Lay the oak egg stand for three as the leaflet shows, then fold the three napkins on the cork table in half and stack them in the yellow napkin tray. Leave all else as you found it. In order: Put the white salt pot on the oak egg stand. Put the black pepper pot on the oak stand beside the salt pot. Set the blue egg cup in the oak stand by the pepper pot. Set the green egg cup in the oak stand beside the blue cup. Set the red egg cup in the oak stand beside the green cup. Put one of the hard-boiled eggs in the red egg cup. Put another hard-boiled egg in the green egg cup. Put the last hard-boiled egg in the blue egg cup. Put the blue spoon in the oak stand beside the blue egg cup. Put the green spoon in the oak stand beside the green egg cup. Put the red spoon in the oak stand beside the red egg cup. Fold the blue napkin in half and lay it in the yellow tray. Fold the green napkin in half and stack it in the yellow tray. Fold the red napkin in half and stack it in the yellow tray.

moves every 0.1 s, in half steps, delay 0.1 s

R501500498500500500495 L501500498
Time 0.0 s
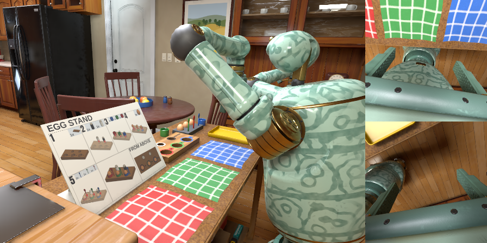C516 R650565571499600500562500578110e587532545 L549546470500600500562500578110e505489412

R494504506
R484510519500500500493
R473516530 L500498500
R466522538500500500491
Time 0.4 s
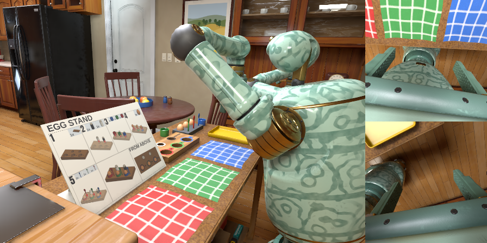C516 R647567574499600500562500578098e586535545 L549546470500600500562500578110e505489412

R461526546
R455530552502500501489e491530495
R449534558e492530493
R444536562502500501490e494528494
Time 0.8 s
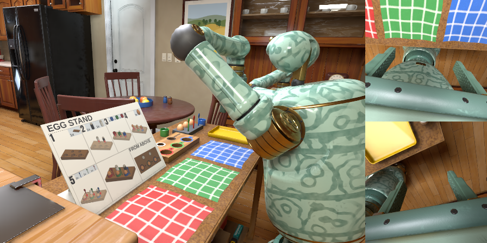C516 R639572583499600500562501578078e584541544 L549546470500600500562500578110e505489412

R444536567e499530497
R445536565502500501494e503534499
R453540556e508538502
R460544544e508540502
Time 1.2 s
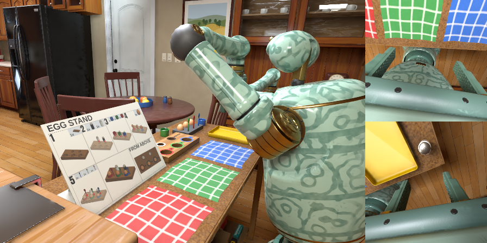C516 R628580597499600499562501578062e584547544 L549546470500600500562500578110e505489412

R472544532e505534499
R483544520e504530498
R491538511
R494532506
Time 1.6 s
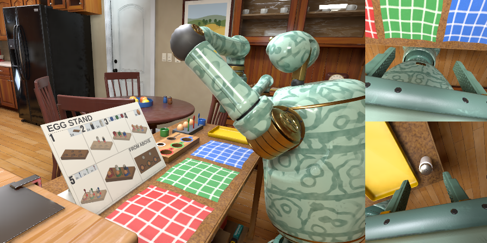C516 R622590603499600500563501578062e586554544 L549546470500600500562500578110e505489412

R498520503
hold
R500500500
R500498500
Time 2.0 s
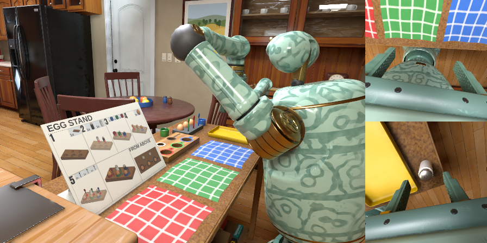C516 R622593603499600500563501578062e586558544 L549546470500600500562500578110e505489412

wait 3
R501496498
hold
hold
R501502498500500500495
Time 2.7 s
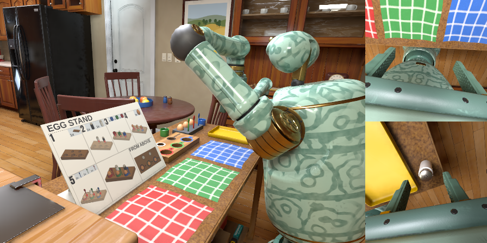C516 R622593603499600500563501578062e586558544 L549546470500600500562500578110e505489412

R501514498
R500526500500500500494
R500534500
R501536498500500500496
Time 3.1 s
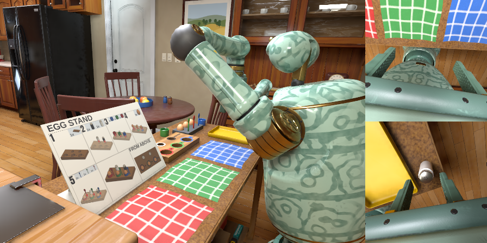C516 R622596603499600500563501578051e587560543 L549546470500600500562500578110e505489412

R501536498
R501532498500500500497
R500524500
R500516500
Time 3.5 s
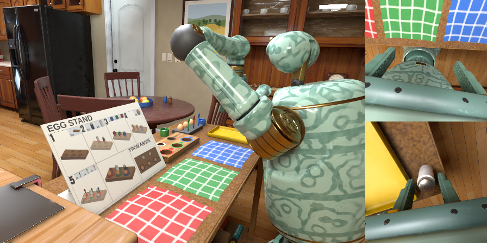C516 R622603603499600500563501578044e588567542 L549546470500600500562500578110e505489412

R501508498
hold
hold
hold
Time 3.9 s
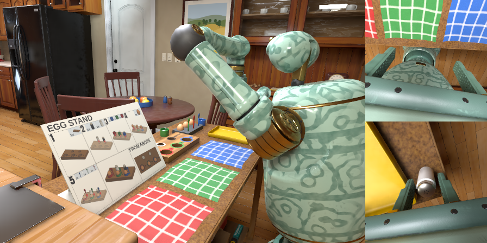C516 R622606603499600500563501578044e589569541 L549546470500600500562500578110e505489412

R500498500500500500495
hold
R500498500500500500495
hold
R501500498500500500495
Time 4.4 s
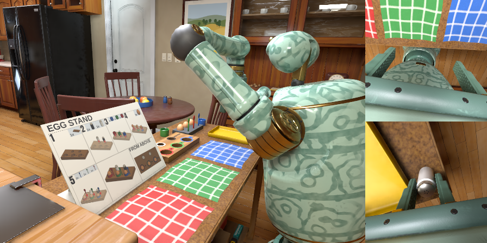C516 R621606603499600500563501578035e589569542 L549546470500600500562500578110e505489412

hold
R501500498500500500495
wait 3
R501484498
R501468498
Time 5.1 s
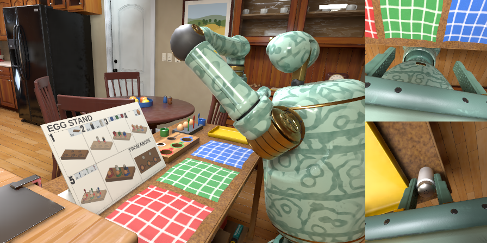C516 R621606603499600500563501578031e589568542 L549546470500600500562500578110e505489412

R499452497
R494446494
R484442484
R471446474
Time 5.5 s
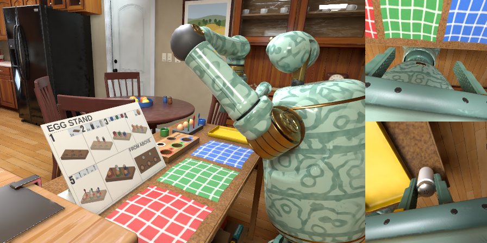C516 R621598603499600500563501578031e587562542 L549546470500600500562500578110e505489412

R460456462
R452468455500500500500 L501500498
R451478454
R455484459
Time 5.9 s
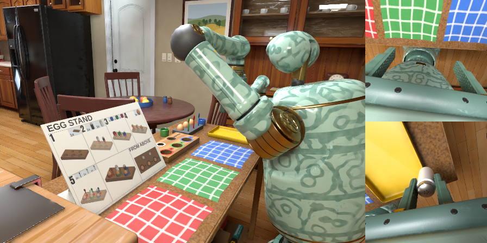C516 R613589596499600501563500578031e578555537 L549546470500600500562500578110e505489412

R460486465
R467488469
R475490476
R481492482
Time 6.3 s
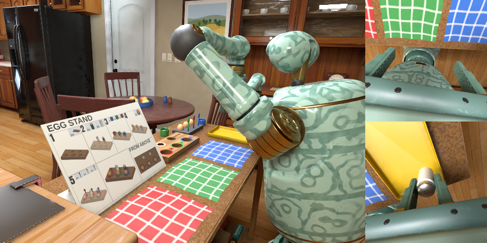C516 R605586588499600500563500578031e571553529 L549546470500600500562500578110e505489412

hold
R498498496
hold
hold
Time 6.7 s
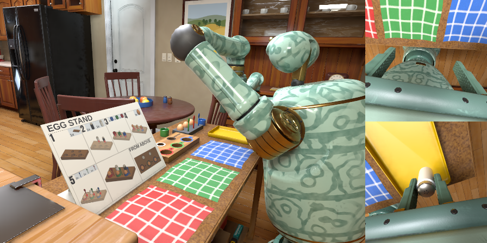C516 R602585586499600500563501578031e569552526 L549546470500600500562500578110e505489412

B500499502
B500498508
B499495518
B498493528
B498490537
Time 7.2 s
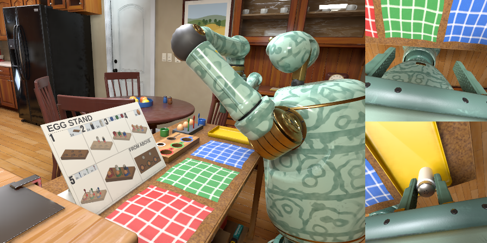C516 R599585586499600500561501579031e567552526 L549546469500600500561500580110e506489410

B498488545
B498485554
B498483562
B498481568
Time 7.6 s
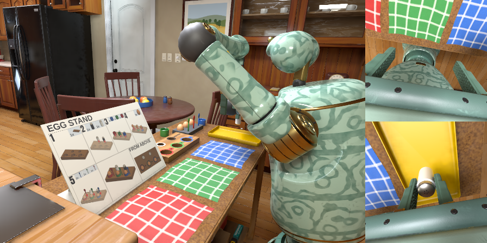C516 R582585586499600500550501587031e558552522 L547546463500600500550500587110e511489399

B498480573
B497479578
B497478582
B497477584
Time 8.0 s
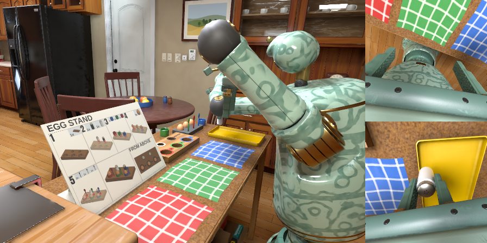C516 R553585581499600500531501595031e543552513 L544546453500600500531500595110e523489383

B498477585
B498477585
B498477584
B497478582
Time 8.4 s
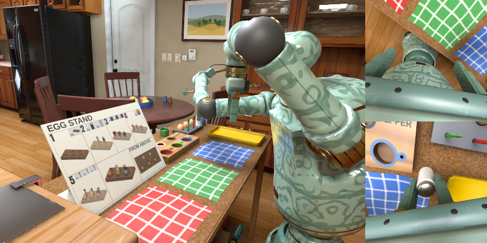C516 R522585567499600499507501600031e529552499 L545546441500600500507500600110e541489368

B497479579
B497480574
B498481569
B498483562
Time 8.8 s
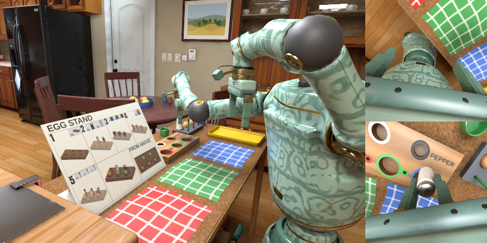C516 R497585547499600499484501599031e519552482 L548546430500600500484500599110e560489358

B498485554
B498488546
B498490538
B499492529
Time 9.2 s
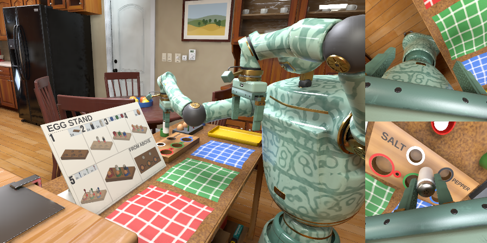C516 R482585531500600499468501595031e514552470 L551546423500600500468500595110e575489354

B499495519
B500498509
hold
hold
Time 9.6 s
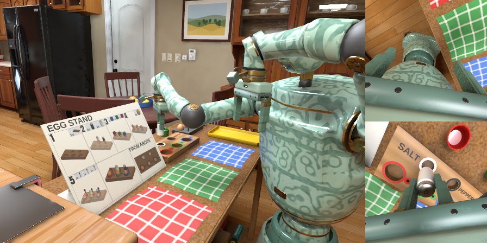C516 R477585524500600499463501593031e513552465 L553546420500600500462500593110e581489353

hold
hold
hold
R501512503
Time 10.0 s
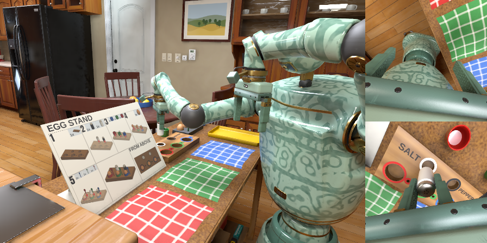C516 R477585524500600499463501593031e513552465 L553546420500600500463500593110e581489353

R501526505499500497500
R503534507500500496500
R503534507
R502532504501500498500
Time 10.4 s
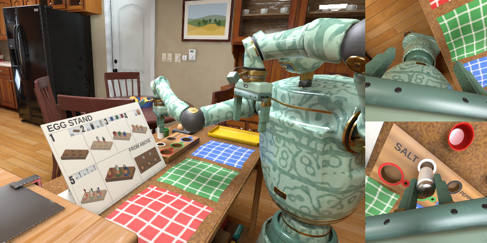C516 R477591525502600499463501593031e513556466 L552546420500600500463500593110e581489353

R501528503
R502520501
R502514501
hold
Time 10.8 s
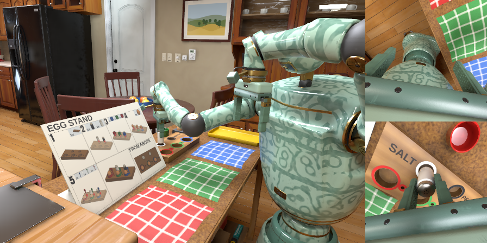C516 R478596525502600500463501593031e514561467 L552546420500600500463500593110e581489353

hold
hold
R500506500
R500514500498500499500
R502518501
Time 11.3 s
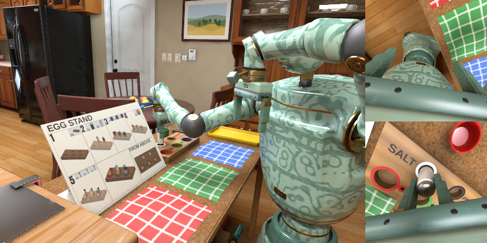C516 R477597525502600500463501593031e514563468 L553546420500600500463500593110e581489353

R502520501
R501520498
R501518498
R500516500
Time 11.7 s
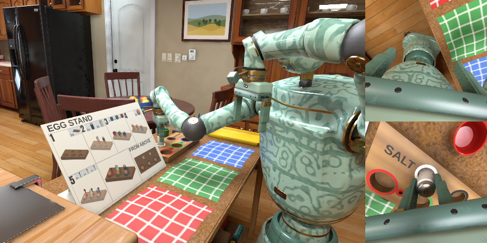C516 R478602525503600499463502593031e515566468 L553546420500600500463500593110e581489353

R502514501
hold
hold
hold
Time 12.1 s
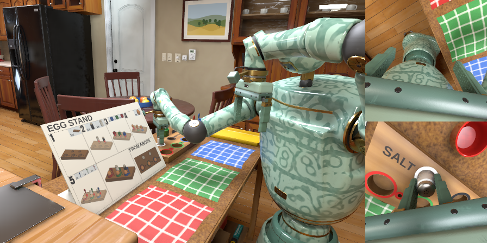C516 R478603525502600499463502593031e516569469 L553546420500600500463500593110e581489353

R500506500501500498519
R500502500
R500498500500500500500
hold
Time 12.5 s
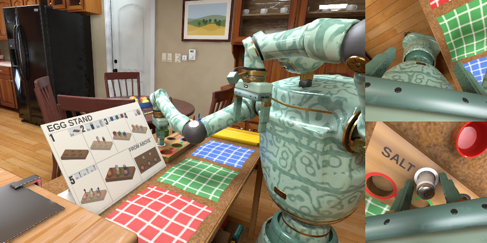C516 R477604525503600499463502593050e516569469 L552546420500600500463500593110e581489353

hold
hold
R502486501
R502472501500500500504
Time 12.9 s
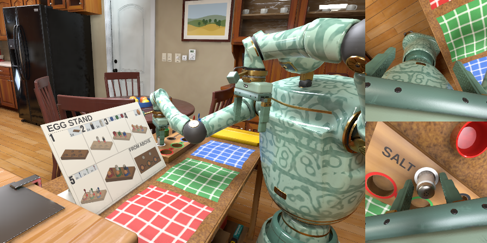C516 R477604525503600499463502593050e516569469 L552546420500600500463500593110e581489353

R502460501
R502456501500500500506
R502454501
R503456499
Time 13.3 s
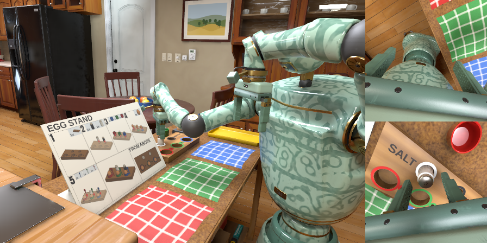C516 R477596525502600499463502593056e514562468 L553546420500600500463500593110e581489353

R503462499
R502470501
R500484500
R500494500
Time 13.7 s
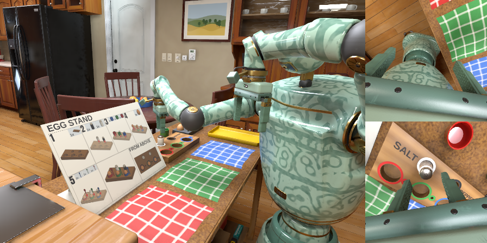C516 R478589525502600499463502593056e513555467 L553546420500600500463500593110e581489353

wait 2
R501498503
R495490509502500504500
R485478521507498509500
R475462538512496514500
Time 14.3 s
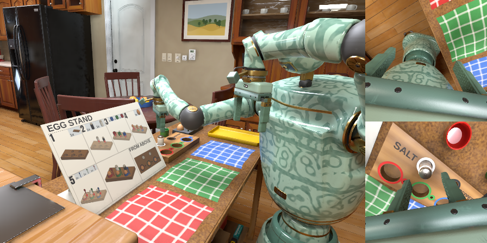C516 R477588526502600500463501593056e512555467 L553546420500600500463500593110e581489353

R465444554518496520500
R459426564526494527500
R453408570532490528500e485510549
R450390575540486531500e483512560
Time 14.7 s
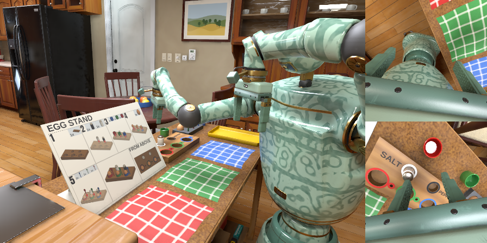C516 R469575538486598515460481590056e509555476 L553546420500600500463500593110e581489353

R449374574547482530500e483512567
R451364566553478529500e486512573
R453358551558474523500e488510579
R453358535562472516500e493510582
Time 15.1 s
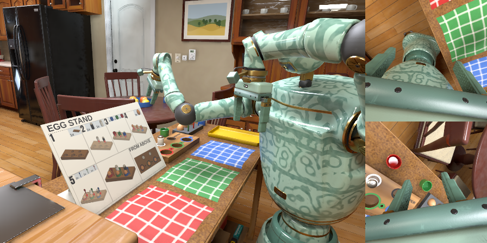C516 R460552551466586539457449575056e506556487 L552546420500600500463500593110e581489353

R453370516567470509500e498512585
R453386497569466502500e503512588
R450412482568466492500e508512588
R448442474566466483500e510510588
